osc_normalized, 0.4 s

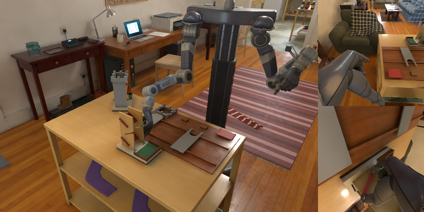R 686 -300 67, 70 -47 -55, 18 85 -49, 40, tips 15 9 124, 15 84 125, 6 45 63, -10 43 56, -22 42 51. L 340 335 302, 5 -57 -82, -100 -9 0, 71, tips 15 13 123, 15 -104 124, 7 -43 74, -10 -40 66, -21 -39 59. Base. Camera 1605 227 839, -79 -35 -50, -40 92 0

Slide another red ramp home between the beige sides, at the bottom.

[0.000, 0.000, 0.000, 0.000, 0.000, 0.000, -0.04, -0.006, -0.056, 0.000, 0.000, 0.051, 0.000, 0.000, -0.001, 0.015, 0.001, -0.003, 0.012, -0.002, -0.006, 0.006, 0.000, 0.000, 0.000, 0.000, 0.000, 0.000, -0.49, 0.000, 0.000, 0.000, 0.000, 0.000, 0.000, 0.000, 0.000, 0.000, 0.000, 0.000, 0.000, 0.000, 0.000, 0.000, 0.000, 0.000, 0.000]
